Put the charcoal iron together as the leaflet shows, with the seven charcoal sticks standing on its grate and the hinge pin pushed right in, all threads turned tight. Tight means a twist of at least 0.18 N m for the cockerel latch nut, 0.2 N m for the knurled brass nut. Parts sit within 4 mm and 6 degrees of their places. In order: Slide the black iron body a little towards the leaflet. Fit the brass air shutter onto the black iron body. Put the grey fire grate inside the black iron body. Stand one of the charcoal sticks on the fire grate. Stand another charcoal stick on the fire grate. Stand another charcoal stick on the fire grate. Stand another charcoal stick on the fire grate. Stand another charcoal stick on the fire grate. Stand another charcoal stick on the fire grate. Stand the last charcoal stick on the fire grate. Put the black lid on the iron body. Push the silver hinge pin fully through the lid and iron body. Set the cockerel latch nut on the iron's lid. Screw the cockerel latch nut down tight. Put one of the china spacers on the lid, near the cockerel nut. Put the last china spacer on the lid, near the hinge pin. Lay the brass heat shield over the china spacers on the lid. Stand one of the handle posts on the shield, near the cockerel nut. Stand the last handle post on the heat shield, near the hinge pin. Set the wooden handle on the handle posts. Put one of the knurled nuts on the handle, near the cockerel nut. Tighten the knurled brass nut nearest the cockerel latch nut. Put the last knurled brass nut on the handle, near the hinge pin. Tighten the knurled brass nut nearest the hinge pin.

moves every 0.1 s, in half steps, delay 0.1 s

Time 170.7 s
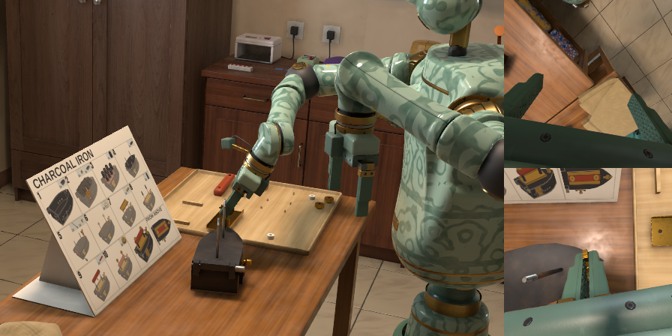C519 R494684699452587505511500599005e537618765 L547629591500600500528500404110e599594544

R524478500
R527492496
R516500497
R506500499
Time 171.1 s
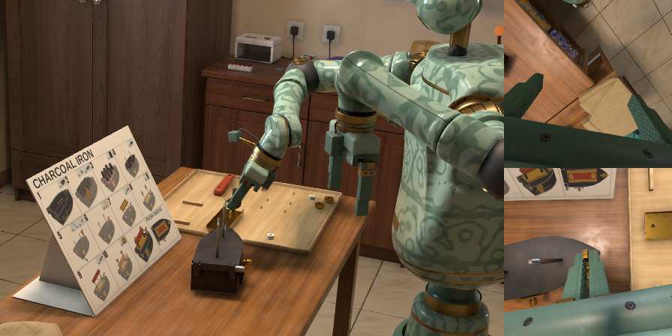C519 R498680699452587505511500599005e537616767 L547628591500600500528500404110e599594544

hold
hold
R498500501
R489502501
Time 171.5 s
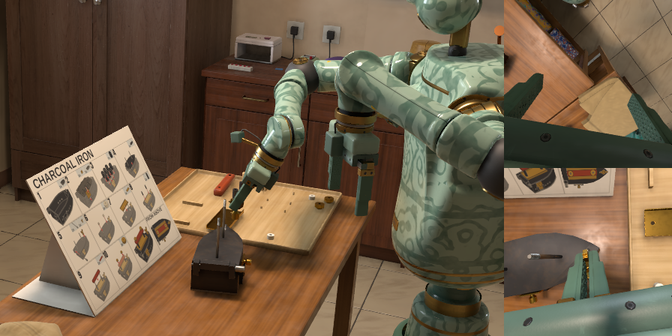C519 R499680699452588505511500599005e537616767 L547628591500600500528500404110e599593544

R480506501
R478508500
R480508501
R489508501
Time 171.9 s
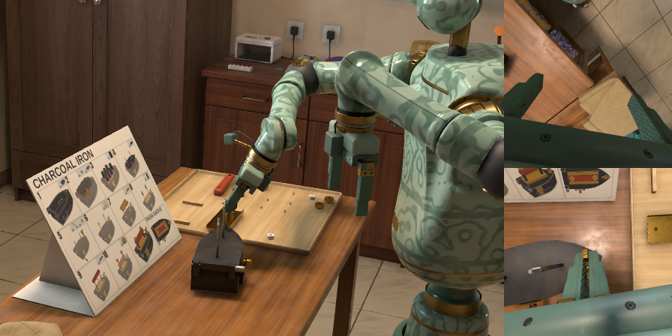C519 R495681699452588506511500599005e537617766 L547629591500600500528500404110e599594544

R496510502
R501512502
R501510502
R500510500
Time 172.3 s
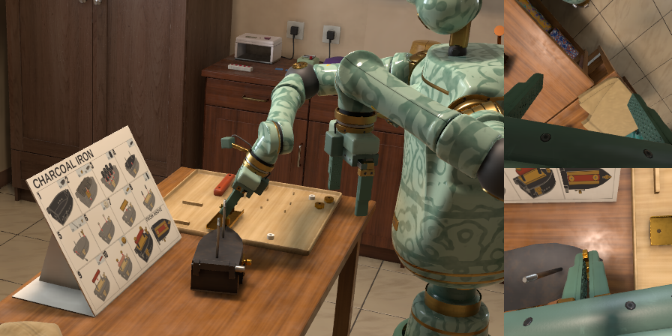C519 R494684699452588505511500599005e537618765 L547628591500600500528500404110e599594544

R500512500
R500516500
R500520500
hold
